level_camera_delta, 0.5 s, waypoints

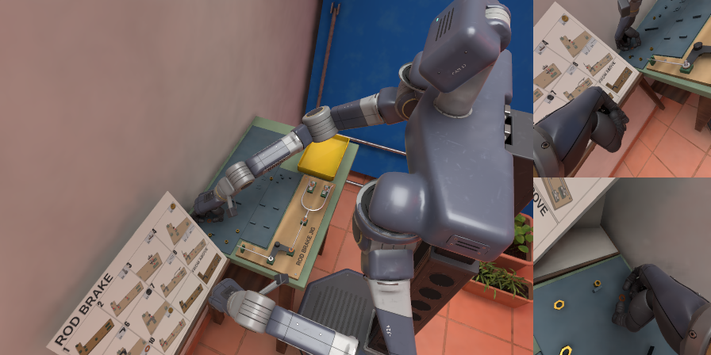R -196 1010 664, -2 100 0, -100 -2 -7, 12, tips 17 28 106, 17 67 107, 6 43 75, -10 40 66, -22 39 59. L -89 939 361, 0 100 0, 66 -1 -75, 0, tips 21 -44 80, 18 -47 124, 6 -44 74, -10 -40 66, -22 -39 60. Base. Camera 1005, 0 76 65, 100 0 0

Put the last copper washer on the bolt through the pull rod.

R500502500500500500492t500505501i501493501m500500500r500500500l501500500 L499500500t500500500i500499500m500500500r500500500l500500500
